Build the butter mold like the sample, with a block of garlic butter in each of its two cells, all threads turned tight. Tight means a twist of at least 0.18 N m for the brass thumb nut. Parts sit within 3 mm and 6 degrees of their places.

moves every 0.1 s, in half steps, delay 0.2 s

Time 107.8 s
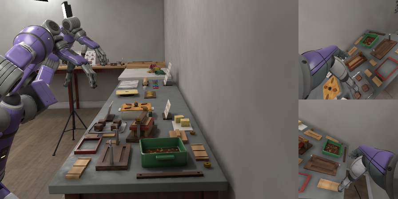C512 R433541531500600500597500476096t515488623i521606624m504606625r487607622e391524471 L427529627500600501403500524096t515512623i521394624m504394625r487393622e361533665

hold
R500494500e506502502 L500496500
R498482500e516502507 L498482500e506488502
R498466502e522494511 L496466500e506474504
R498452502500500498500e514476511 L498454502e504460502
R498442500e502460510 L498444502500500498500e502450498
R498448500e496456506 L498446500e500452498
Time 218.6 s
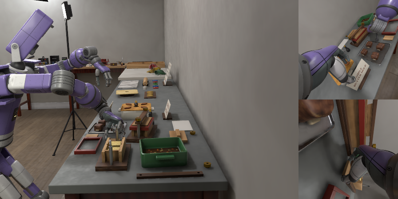C512 R454615596492568427599500488036t515512625i515582626m506544565r490541558e404545575 L427568706500600500415500552054t515488625i524419625m507419625r490460566e350547757

R502370454548496492500e437434377 Le500498500
R504372456550496492500m500501499r500501499e431452389
R504376456550494494500e426466399
R504390448548494494500e426484409
R507400434548496492500
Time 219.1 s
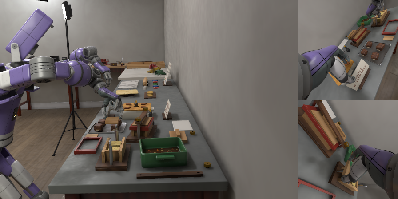C512 R455588589498589454600498492036t515512625i515582626m506544563r490542557e391527547 L427567706500600500415500552054t515488625i524419625m507419625r490460566e350547757

R508434414550496494500
R510468394548496494500
R511508386548496494500
R510544392550496492500
R508576402550494492500
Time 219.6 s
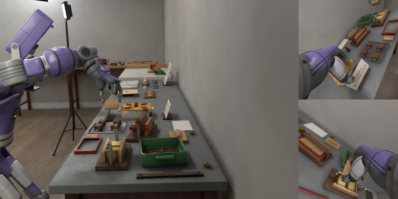C512 R457565574504600496600495495036t515512625i515582626m506545562r490543556e372530525 L427567706500600500415500552054t515488625i524419625m507419625r490460566e350547757

R507594416548494492500
R507596432542496494500e465544481
R506586448532498495500
R503560470520500497500
R500534488
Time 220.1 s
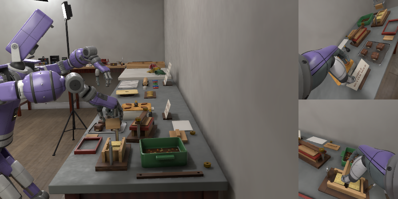C512 R459582549509590542600491497036t515512625i515582626m506545562r490543556e358545514 L427567706500600500415500552054t515488625i524419625m507419625r490460566e350547757

R500514500502500498500
R500506502
R500504500
R500502500
hold
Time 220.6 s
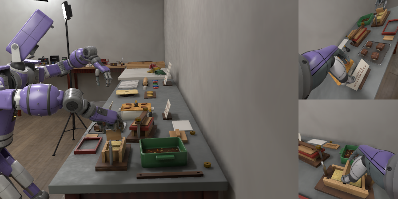C512 R460591545511586550599489496036t515512625i515582626m506545562r490543556e357549513 L427567706500600500415500552054t515488625i524419625m507419625r490460566e350548757

hold
hold
R500506500
R498512500498500498500
R498516500
R498514500
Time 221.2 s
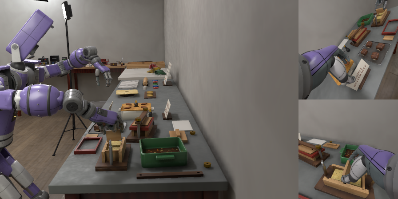C512 R460592545511586550599489496036t515512625i515582626m506545562r490543556e357549513 L427567706500600500415500552054t515488625i524419625m507419625r490460566e350548757

R500510504
R500506506
R498504508
R496504506
R498502502502500504500
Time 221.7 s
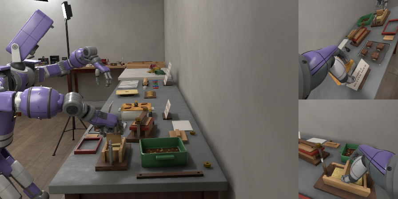C512 R460595546512586549599488496036t515512625i515582626m506545562r490543556e356550513 L427567706500600500415500552054t515488625i524419625m507419625r490460566e350548757

R502502500502502510500
R506502498501504514500
R508502498501502514500
R508502500500498510500
R504502502500494504500
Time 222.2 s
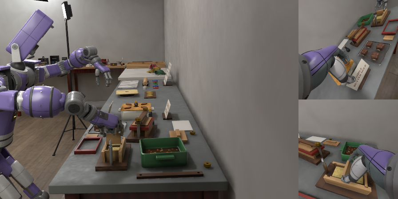C512 R460595546507586550600496494036t515512625i515582626m506545562r490543556e358549514 L427567706500600500415500552054t515488625i524419625m507419625r490460566e350548757

R502502502504490500500
R500506496510490500500
R500510490520496499500
R501514484530502499500
R499518484526504499500
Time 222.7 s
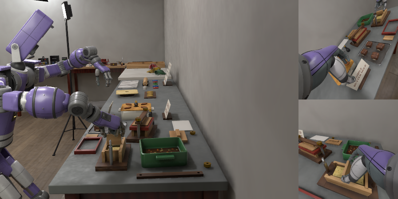C512 R460596546500584554600499501036t515512625i515582626m506545562r490543556e362550516 L427567706500600500415500552054t515488625i524419625m507419625r490460566e350548757

R500522490516502499500
R500524496508500500500
R500524500
R500516500500500500500
hold
